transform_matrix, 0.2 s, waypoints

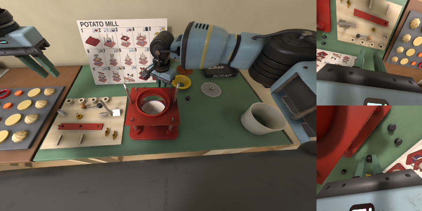R 557 -44 60, 1 -1 -100, 63 78 0, 18. L 496 334 225, -1 -1 -100, 0 100 -1, 26. Base. Head -4 56. Camera 194 -4 453, 55 -4 -83, -7 -100 0
right matrix: -0.779 0.627 0.006 0.557 0.627 0.779 -0.005 -0.044 -0.008 0.000 -1.000 0.060; gripper: 0.018
left matrix: -1.000 -0.002 -0.005 0.496 -0.002 1.000 -0.008 0.334 0.005 -0.008 -1.000 0.225; gripper: 0.026
base: 0.000 0.000 0.000
head: -0.066 0.984

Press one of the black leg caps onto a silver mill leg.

right matrix: -0.826 0.564 0.007 0.545 0.564 0.826 -0.005 -0.048 -0.008 0.000 -1.000 0.109; gripper: 0.000
left matrix: -1.000 0.008 0.001 0.496 0.008 1.000 -0.013 0.334 -0.001 -0.013 -1.000 0.225
base: 0.000 0.000 0.001
head: -0.065 0.982
